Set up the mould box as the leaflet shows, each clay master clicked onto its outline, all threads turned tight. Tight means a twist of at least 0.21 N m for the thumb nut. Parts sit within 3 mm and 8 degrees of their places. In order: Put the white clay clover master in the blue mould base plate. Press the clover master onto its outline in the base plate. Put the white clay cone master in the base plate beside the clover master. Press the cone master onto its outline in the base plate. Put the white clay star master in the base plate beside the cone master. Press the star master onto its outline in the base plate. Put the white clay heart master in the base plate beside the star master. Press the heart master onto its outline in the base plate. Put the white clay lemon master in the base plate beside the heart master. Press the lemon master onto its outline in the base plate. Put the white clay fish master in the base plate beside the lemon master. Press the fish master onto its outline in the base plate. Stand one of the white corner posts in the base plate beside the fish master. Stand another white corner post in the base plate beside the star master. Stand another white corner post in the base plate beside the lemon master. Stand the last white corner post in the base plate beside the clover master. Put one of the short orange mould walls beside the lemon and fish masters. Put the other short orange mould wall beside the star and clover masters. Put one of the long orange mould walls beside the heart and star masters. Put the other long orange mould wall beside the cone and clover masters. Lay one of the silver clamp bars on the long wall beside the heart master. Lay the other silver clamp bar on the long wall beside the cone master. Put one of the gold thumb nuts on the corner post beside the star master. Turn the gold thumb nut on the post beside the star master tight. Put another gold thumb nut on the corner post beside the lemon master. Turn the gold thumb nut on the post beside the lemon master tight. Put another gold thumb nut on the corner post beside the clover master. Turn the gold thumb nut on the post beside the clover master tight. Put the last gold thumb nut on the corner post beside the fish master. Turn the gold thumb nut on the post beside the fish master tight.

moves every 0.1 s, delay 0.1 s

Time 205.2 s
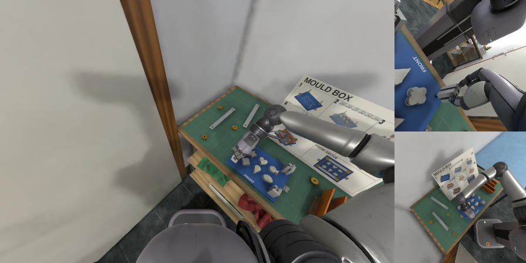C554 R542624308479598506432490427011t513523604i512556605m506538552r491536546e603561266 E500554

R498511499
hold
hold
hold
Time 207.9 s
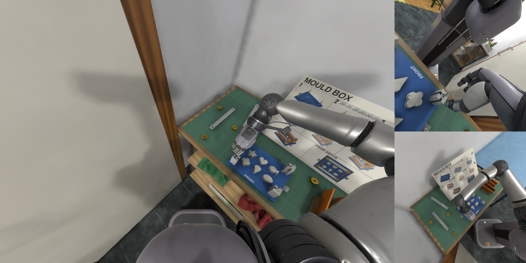C554 R541613307497600501430499428024t513514605i513564605m505536565r492534555e600554270 E500554

hold
Rm500500498
Rm500500499
hold
hold
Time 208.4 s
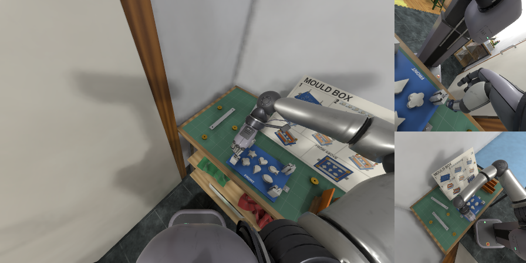C554 R541613308500600500430500428024t513514605i513564605m505537562r492534555e599554270 E500554

Ri500502500
Rt500495501i501508502m499501510
Rt500486501i504516501m499509527
Rt500479499i505521499m499533540
Rt500481498i504516498m500550533
Ri504510498m501542517
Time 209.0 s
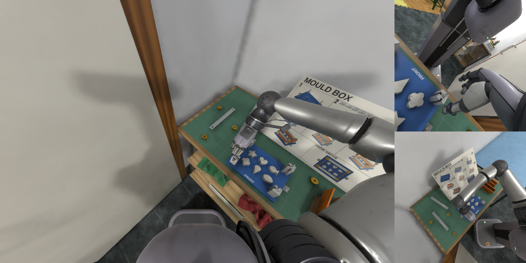C554 R541613308500600500430500428066t513495605i517585605m504563602r492534555e599554270 E500554

Rm501527503
hold
hold
B499499496
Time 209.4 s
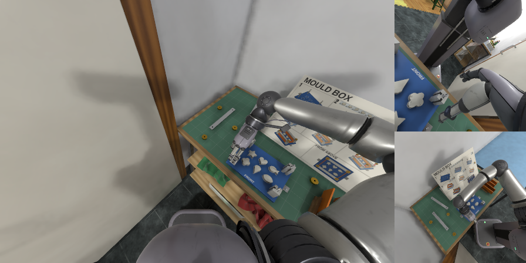C554 R541613308500600500430500428081t513490603i520589604m505589606r492534555e600554270 E500554

B495496485
B489493470
B484489455
B479486443
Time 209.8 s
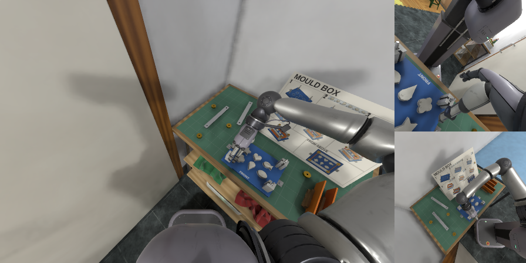C554 R542613307500600499430500428081t512490603i520589604m505589606r492534555e598554272 E500554

B476484434
B474483430
B475483429
B476485433
